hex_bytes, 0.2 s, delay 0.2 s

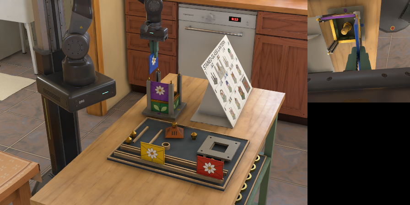R -8 698 1820, 0 100 0, -92 0 38, 4. Base. Camera 958, -1 46 89, 100 1 0

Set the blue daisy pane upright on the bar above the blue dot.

7F67F58AC7EF812800FF3800800800
